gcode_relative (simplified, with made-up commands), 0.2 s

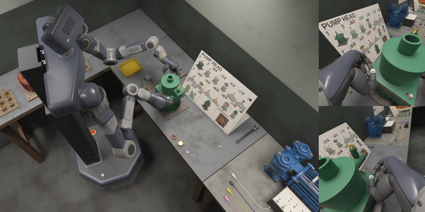R 458 -118 172, 68 31 -67, 41 -91 0, 2, tips 16 35 105, 19 59 107, 7 45 63, -10 43 56, -22 42 51. L 521 5 170, -20 -54 -82, -94 34 0, 2, tips 19 -34 106, 19 -58 108, 6 -44 72, -9 -40 64, -21 -39 57. Base. Camera 186 -902 1466, 14 50 -86, 95 -31 -3

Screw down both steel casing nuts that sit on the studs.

T1 G91 G1 X-0.1 Y-0.7 Z-1.0 A0.0 B0.2 C-4.1 S0.0
T2 G91 G1 X-0.7 Y-0.4 Z0.1 A0.0 B0.1 C-3.6 S0.0
T2 M100 (thumb) 0.5 -2.1 -1.2
T2 M100 (index) 0.9 1.8 -1.6
T2 M100 (middle) 0.0 -0.1 -2.8
T2 M100 (ring) 0.0 0.0 -1.9
T2 M100 (little) 0.8 -1.0 -1.3
